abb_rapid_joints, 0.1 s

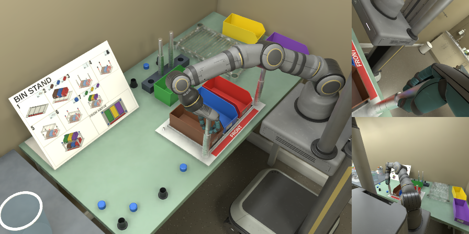R joints -43 57 34 46 -2 109 -132, 263 405 169, 1 0 -100, -93 -37 -1, 12, tips 13 26 105, 18 51 105, 4 51 105. Torso joints 579. Base. Camera -198 1104 1146, 44 -51 -74, -75 -66 1
MoveAbsJ [-43.1,57.4,33.7,45.9,-1.9,108.6,-132.3], vmax, fine, tool0;
g_MoveTo 12.0;
Set_thumb [13.0,26.4,104.5];
Set_index [17.8,51.0,105.0];
Set_middle [3.6,51.1,104.9];
Set_torso [579.2];
Set_base [0.0,0.0,0.0];

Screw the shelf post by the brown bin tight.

MoveAbsJ [-34.0,45.6,31.5,66.4,12.3,86.9,-113.2], vmax, fine, tool0;
g_MoveTo 0.0;
Set_thumb [13.8,39.7,100.0];
Set_index [16.8,42.0,102.0];
Set_middle [3.6,46.1,102.9];
Set_torso [580.0];
